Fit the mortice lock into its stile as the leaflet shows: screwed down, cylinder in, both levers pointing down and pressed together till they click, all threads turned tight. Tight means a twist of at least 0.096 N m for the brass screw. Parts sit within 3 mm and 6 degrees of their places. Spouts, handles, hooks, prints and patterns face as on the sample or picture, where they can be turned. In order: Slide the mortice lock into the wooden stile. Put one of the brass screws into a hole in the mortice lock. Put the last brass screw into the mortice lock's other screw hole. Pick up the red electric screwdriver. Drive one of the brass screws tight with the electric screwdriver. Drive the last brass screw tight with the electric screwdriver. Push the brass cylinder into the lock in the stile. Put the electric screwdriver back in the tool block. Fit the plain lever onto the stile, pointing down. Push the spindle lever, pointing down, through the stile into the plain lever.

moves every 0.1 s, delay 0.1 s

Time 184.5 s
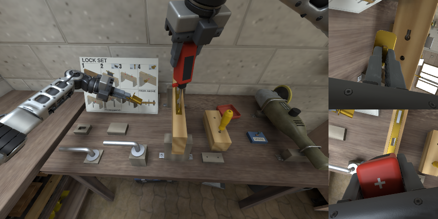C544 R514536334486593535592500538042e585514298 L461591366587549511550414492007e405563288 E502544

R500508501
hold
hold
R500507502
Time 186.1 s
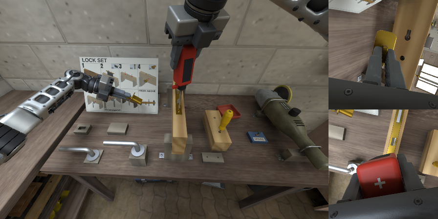C544 R513538334486593535592499538042e585515298 L461591366587549511550414492007e405563288 E502544

R500506501
hold
hold
hold
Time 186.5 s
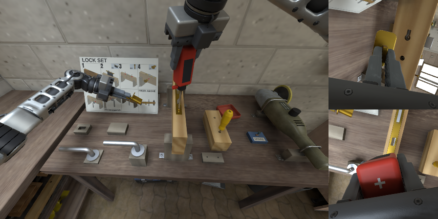C544 R513538334486593535592499538042e585515298 L461591366587549511550414492007e405563288 E502544

R500505501
R500505501
R500505501
R500505501
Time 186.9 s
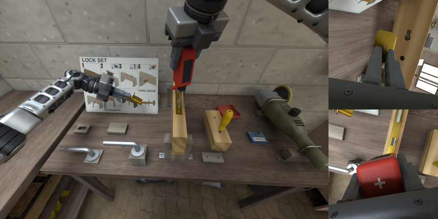C544 R513538334486593535592499538042e585515298 L461591366587549511550414492007e405563288 E502544

R500505501
R500505501
R500505501
R500505501
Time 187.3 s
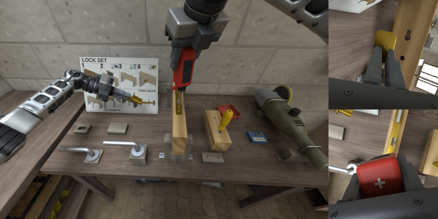C544 R513538334486593535592499538042e585515298 L461591366587549511550414492007e405563288 E502544

R500505501
R500505501
R500505501
R500505501
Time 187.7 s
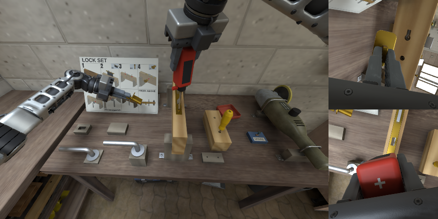C544 R513539334486593535592499538042e586516298 L461591366587549511550414492007e405563288 E502544

R500505501
R500505501
R500505501
R500505501
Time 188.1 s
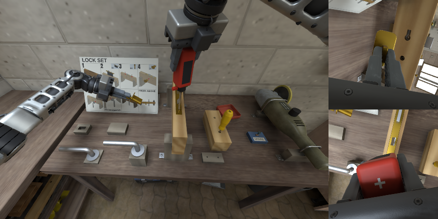C544 R513539334486593535592499538042e586516298 L461591366587549511550414492007e405563288 E502544

R500505501
hold
R500505501
hold
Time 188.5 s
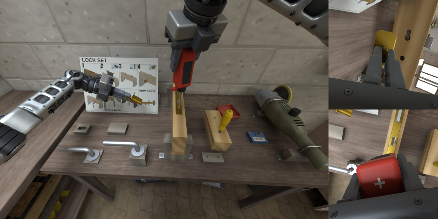C544 R513539334486593535592499538042e586516298 L461591366587549511550414492007e405563288 E502544

hold
hold
hold
hold
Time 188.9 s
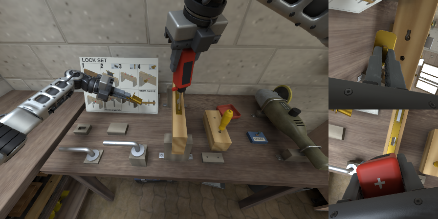C544 R513540334486593535592499538042e586516298 L461591366587549511550414492007e405563288 E502544

hold
hold
hold
hold
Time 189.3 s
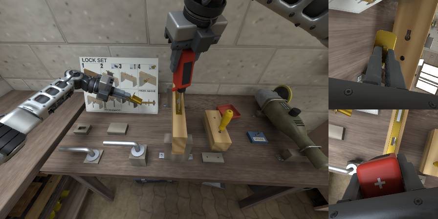C544 R513540334486593535592499538042e586516298 L461591366587549511550414492007e405563288 E502544

hold
hold
hold
hold
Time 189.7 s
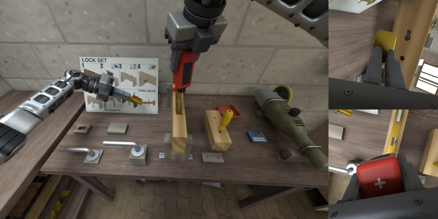C544 R513540334486593535592499538042e586516298 L461591366587549511550414492007e405563288 E502544

R500503500
hold
R500504501
hold
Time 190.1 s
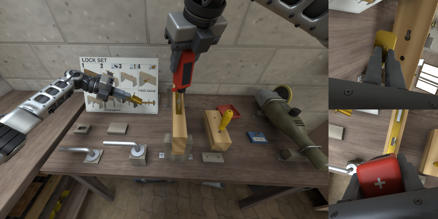C544 R513540334486593535592499538042e586516298 L461591366587549511550414492007e405563288 E502544

R500504501
hold
R500504501
R500504501
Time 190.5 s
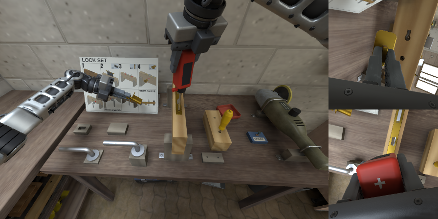C544 R513540334486593535592499538042e586516298 L461591366587549511550414492007e405563288 E502544

hold
R500505501
hold
hold
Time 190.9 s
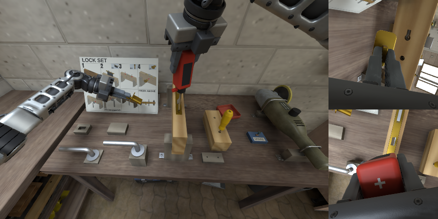C544 R513540334486593535592499538042e586516299 L461591366587549511550414492007e405563288 E502544

R500506501
hold
hold
R501507501
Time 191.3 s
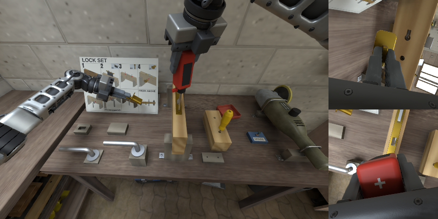C544 R513540334486593534592499540042e586517298 L461591366587549511550414492007e405563288 E502544

hold
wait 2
R501508501
hold
hold
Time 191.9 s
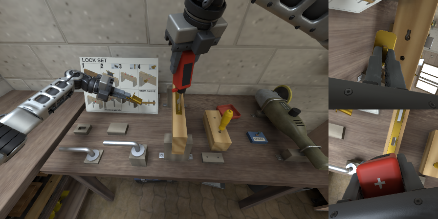C544 R513540334486593535592499540042e586517298 L461591366587549511550414492007e405563288 E502544

R500504501
R500500500
R500499500499500500500
R500498499499498500500
R500496499
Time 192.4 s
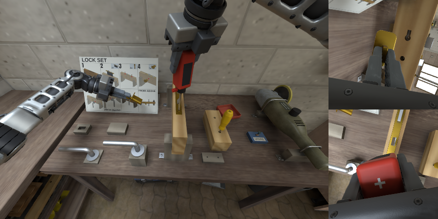C544 R513540334485593534591499541042e586517298 L461591366587549511550413492007e405563288 E502544

R500494499
hold
hold
hold
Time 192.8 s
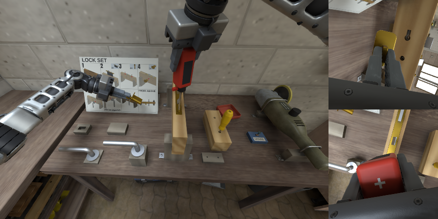C544 R513539333485593534591500541042e586516298 L461591366587549511550414492007e405563288 E502544

R500499500
R500498499
R500492499
R501486500
R504478502500501501500
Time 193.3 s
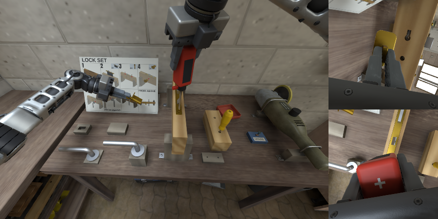C544 R513537333485593534591500541042e586515298 L461591366587549511550414492007e405563288 E502544

R510475505500504501500e503481493
R526482512500509500500e514482488
R542492519501513500500e522493487 L501499500
R550502522500514500500e525504488 L505500500500499497500
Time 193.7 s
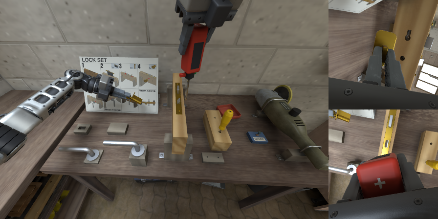C544 R524529339489593536595500530042e591509294 L461590366587549511549413492007e405563288 E502544

R550509522500514500500e523507489 L510502500500498494500
R547517521500514499500 L518503499499498490500
R544523520500513500500 L526503498499497486500
R543529520500512500500 L531505498498496483500
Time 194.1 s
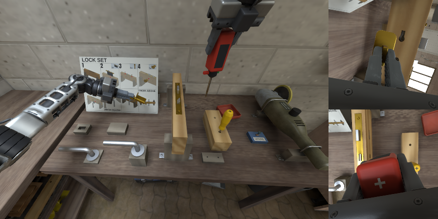C544 R544536348496593537599500510042e600514289 L469592366592536514537407495007e408568287 E502544

R542531519501511500500 L532505498498496482500
R538533517501510500500 L531505499498496482500
R532535514500508500500 L531504499499496482500
R520540509500505499500 L529504499499496485500
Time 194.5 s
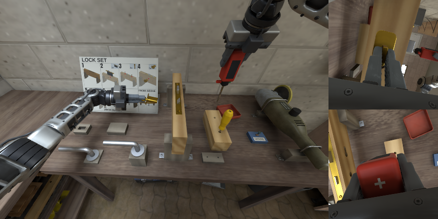C544 R560550355501593538600500496042e607522285 L482594365598511519512401499007e416578284 E502544

R509542503 L526503498499497488500
R502538500500501500500 L521501498499499493500
R501531499 L518500499
R500521499 L513500499
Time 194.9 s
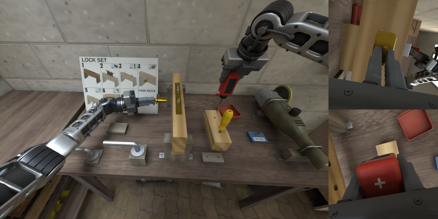C544 R563567356503593538600500493042e610529284 L492594365598500521500400500007e422582284 E502544

R499512499 L508500499
R499505499
hold
hold
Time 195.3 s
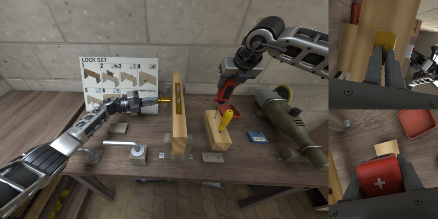C544 R563571356503593537600500493042e610531283 L494595364598501521501400500007e423582284 E502544

R500498500
hold
R499499500 L501500500500500499500
R499501500 L503500500
R500503500 L504499500
R500505500 L505499499
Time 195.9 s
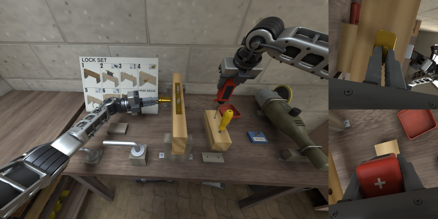C544 R563572356502593537600500493042e610531283 L495595365598500521500400500007e424582284 E502544

R500506499 L506499499
R500506499 L505500499
R500504500 L504500500
R500502500
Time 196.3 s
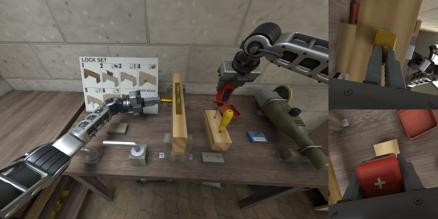C544 R563574356503593537600500493042e610532283 L497594364598500521500400500007e425583284 E502544

hold
hold
hold
R500502500 L502500499
R500506500 L504500499
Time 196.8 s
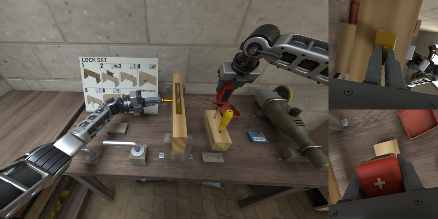C544 R563575356502593538600500494042e610532283 L498594364598500521500400500007e425583284 E502544

R500512499 L506500499
R500517500 L508500500
R500520500 L510500500
R500520500 L511500499
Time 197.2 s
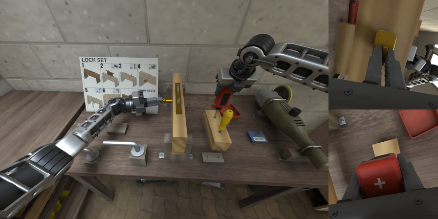C544 R563582356503593537600500493042e610535283 L501594364598500521500400500007e427583284 E502544

R500517500 L511500499
R500512500 L511500499
R500507500 L510500500
R500504500 L509500500
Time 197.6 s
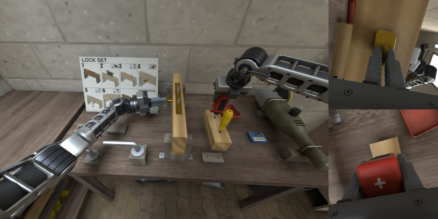C544 R563588356503593537600500493042e610538283 L506594364598500521500400500007e429583285 E502544

L507500500
L506500499
L504500499
hold
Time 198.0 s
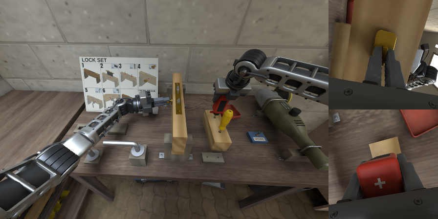C544 R563589356503593537600500493042e610538283 L508594364598500521500400500007e430583285 E502544

L502500500
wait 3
R500500500500500500522 L501500500
L500500500500500501523
hold
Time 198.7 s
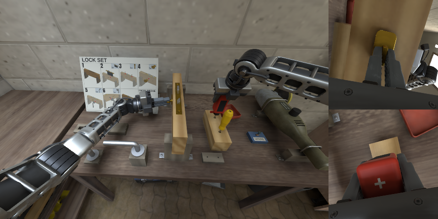C544 R563589357503593537600500493044e610538283 L508594364598500521499400500007e430583285 E502544

hold
hold
R500500499
R500496499
R500489498 L499500500
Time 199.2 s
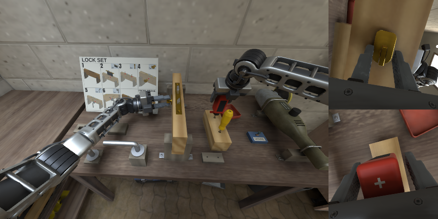C544 R563589356503593537600500493064e610538283 L508595364598500521500400500030e430583285 E502544

R500479496 L493499499
R500471495 L486498497
R499466494 L477498493501501501500
R498465494 L471498491503502503503
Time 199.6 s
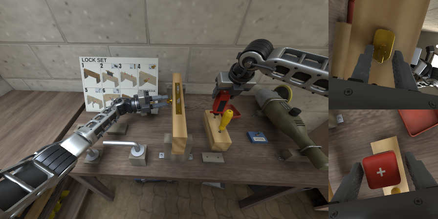C544 R563581355503593537600500493064e611535282 L505594363598500521500400500030e428583284 E502544

R492469494498502501500 L470497489506504506500
R484476494496506503496 L473498486508507509500
R474486494493509504500 L475499485510509511500
R466492495491512506497 L476499486510509512503
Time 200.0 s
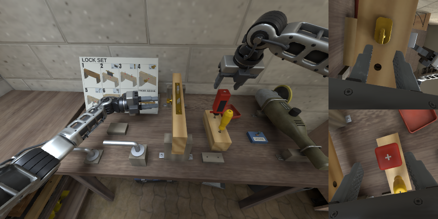C544 R559567352502594535599502490060e609530284 L493593359598507516509401492033e418582282 E502544

R462495495490513506500 L476499486510509513500
R462495495491514506497 L475499485511509513500
R462495495491514506500 L475499485511509512500
R462495495490513506500 L475498486511509512503
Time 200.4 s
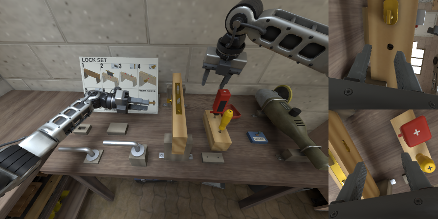C544 R544565350499598522595507471054e598528293 L482593352597524505525406475036e408576280 E502544

R462495495490513507500 L475498486510509512500
R461494495491513507497 L474499486510509512500
R462494494491514506500 L474499486510510512500
R461494495491514506500 L474499487511510513504
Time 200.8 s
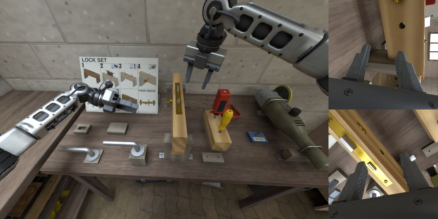C544 R526562348492599507585510449051e583527301 L470592345590543497537419454039e398569278 E502544

R462495495491513506500 L474499487511509513500
R462495495490513507500 L474498487510509512500
R461494495490513507500 L474498487510509512500
R461494496491513506500 L474499487511509512503
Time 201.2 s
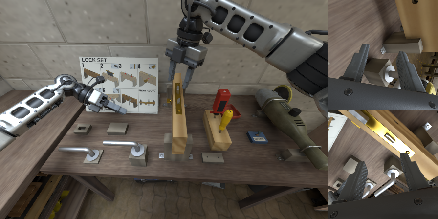C544 R511560346484599496574509433051e573526304 L460592341581558494543433439043e393564275 E502544

R461493496491513506500 L474499487511509512500
R461493496491514506500 L474498487510509512500
R463494496491513506500 L474498488510509513500
R466495496492512506500 L473499488510509513503
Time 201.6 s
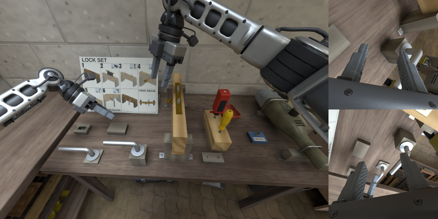C544 R492557344473595486556504417051e557526305 L447591334567574495544455423046e385557269 E502544

R474496497494509505500 L474500487510509512500
R484497498497506503500 L474502487511509512500
R493498500 L475503487511509512500
L476505486510509512500
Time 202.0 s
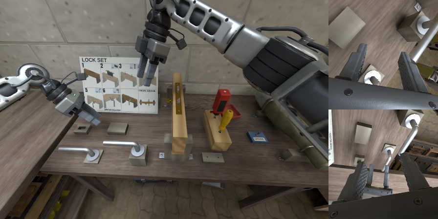C544 R483555342465592482546500411051e553525305 L438591330553585499540473412049e381552264 E502544

R500500500 L476507486510509512500
R500500500499500500500 L476509486510508512500
L476509486511508513500
L477510485511509513500
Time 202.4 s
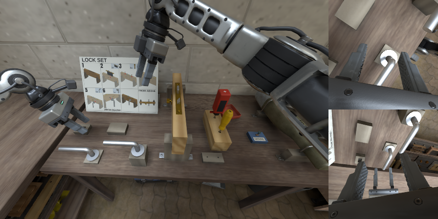C544 R482555343465592481546500411051e552525305 L426594323536593508530497405049e375543252 E502544

L477510485510509512500
L477510485510509512500
L477510486510509512500
L478510486510509512500
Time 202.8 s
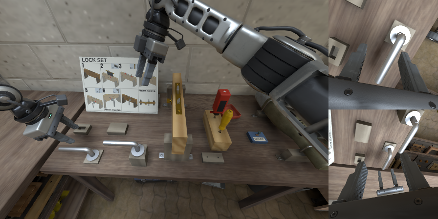C544 R482555342465592481546500411051e552525305 L417598317522596518518514403049e372534244 E502544

L478509486510508512500
L480508487510507511500
L485506491507506508500
L491504494504504505500
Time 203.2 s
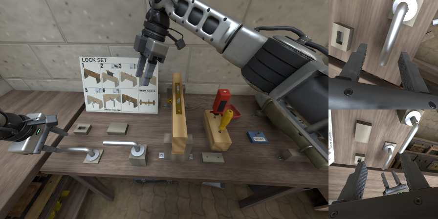C544 R482555343465592481546500411051e552525305 L408602312508595531502531405049e372522236 E502544

L496502498502502503500
hold
L500500500
hold
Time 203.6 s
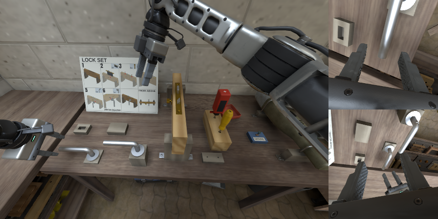C544 R483555343465592481546500411051e552525305 L405603310504594534496534406049e373519235 E502544

L500501500
L502505501
L504511502
L506519504500499500500
L507524505
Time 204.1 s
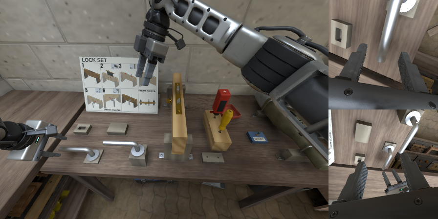C544 R482555343465592481546500411051e552525305 L407608311504594534497534406049e372523237 E502544

L505523506
L502519506
L501513505
L501509503
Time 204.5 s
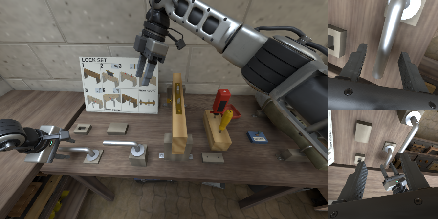C544 R483555343465592481546500411051e552525305 L408615313504594534497534406049e372530240 E502544

L500504501
hold
hold
L500500500500500500460
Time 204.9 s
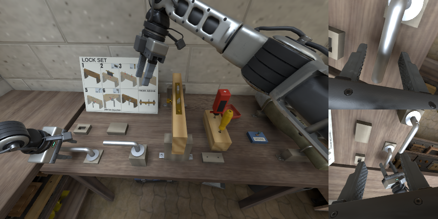C544 R483555343465592481546500411051e552525305 L408617314504594534497534406049e372532241 E502544

L500500500500500500460
L500500500500500500460
L500500500500500500482
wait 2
L500495500
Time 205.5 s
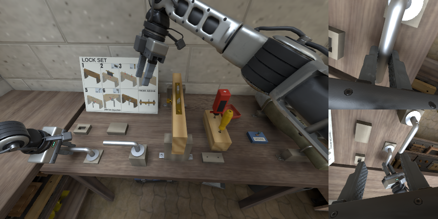C544 R482555343465592481546500411051e552525305 L408617314504594534497534406017e372532241 E502544

L500489500
L500478500
L502471501500500499500
L507470505501499496500
